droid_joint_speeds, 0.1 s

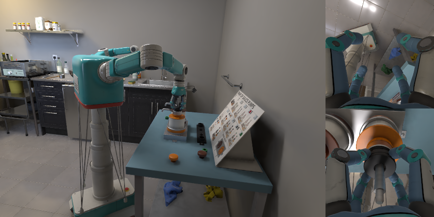R joints 85 101 -91 119 -79 75 26, 356 -443 184, 0 0 -100, -99 -13 0, 41, tips 0 -27 122, 27 0 122, 0 28 122, -28 0 122. L joints 78 82 -60 102 -77 99 68, 436 385 282, 0 0 -100, 88 48 0, 70, tips 0 42 123, 41 0 123, 0 -41 123, -42 0 123. Torso joints 509. Base. Camera -279 -1303 500, 50 81 -29, 86 -52 4

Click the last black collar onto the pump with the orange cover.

[-0.11, -0.06, -0.05, -0.02, -0.09, -0.13, 0.02, 0.79, 0.000, 0.000, 0.000, 0.000, 0.000, 0.000, 0.000, 0.000, 0.000, 0.000, 0.000, 0.000, 0.01, -0.01, 0.00, -0.01, 0.00, 0.01, 0.00, 0.45, 0.000, 0.000, 0.000, 0.000, 0.000, 0.000, 0.000, 0.000, 0.000, 0.000, 0.000, 0.000, 0.000, 0.000, 0.000, 0.00]
